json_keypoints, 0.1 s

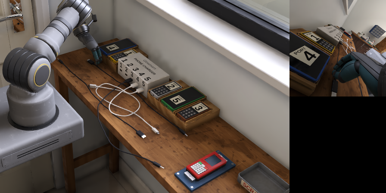R 434 258 822, 21 -12 -97, -15 -99 9, 4, tips 14 34 101, 17 49 103, 3 52 104. Base. Camera -267 -941 1689, 50 63 -60, 81 -59 5
{"arm": {"points": [408.9, 271.7, 939.0, 435.8, 269.5, 821.4, 432.2, 245.9, 823.5], "thumb": [14.1, 34.1, 101.3], "index": [17.1, 49.0, 103.3], "middle": [3.4, 52.2, 104.1]}, "base": [0.0, 0.0, 0.000]}

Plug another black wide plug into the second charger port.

{"arm": {"points": [409.1, 271.3, 942.3, 437.2, 277.8, 824.0, 431.4, 236.9, 827.7], "thumb": [12.9, 21.8, 104.3], "index": [17.7, 56.7, 105.3], "middle": [3.4, 56.2, 105.6]}, "base": [0.1, 0.0, 0.000]}
